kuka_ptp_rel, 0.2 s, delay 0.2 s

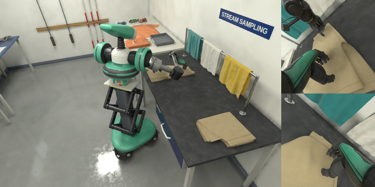R joints 37 55 -35 100 25 -88 77, 535 -392 850, 0 0 -100, 64 -77 0, 51, tips 15 14 125, 21 79 125, 4 81 126, -13 81 122, -28 86 110. L joints 62 9 -79 100 34 -70 37, 397 -173 850, 1 1 -100, -65 76 0, 52, tips 15 -15 125, 21 -84 126, 4 -81 125, -13 -81 122, -28 -80 109. Torso joints 251. Base. Camera -1095 -776 1830, 69 38 -62, 44 -90 -7

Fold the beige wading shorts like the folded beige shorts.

R: PTP_REL {A1 4.06, A2 -5.27, A3 -1.58, A4 -5.61, A5 -2.59, A6 -1.81, A7 0.46}
R: GRIP(41.5)
R: SET_thumb({thumb_x 0.0, thumb_y 2.7, thumb_z -0.6})
R: SET_index({index_x 0.0, index_y -2.1, index_z -0.5})
R: SET_middle({middle_x 0.0, middle_y -1.7, middle_z 0.1})
R: SET_ring({ring_x 0.0, ring_y -1.0, ring_z 0.0})
R: SET_little({little_x 0.0, little_y -1.5, little_z 0.4})
L: PTP_REL {A1 0.43, A2 3.72, A3 1.73, A4 -0.40, A5 3.09, A6 2.11, A7 -3.97}
L: GRIP(33.0)
L: SET_thumb({thumb_x 0.6, thumb_y -12.5, thumb_z -3.0})
L: SET_index({index_x 0.0, index_y 5.5, index_z -1.4})
L: SET_middle({middle_x 0.0, middle_y 4.6, middle_z -1.5})
L: SET_ring({ring_x 0.0, ring_y 1.0, ring_z 0.0})
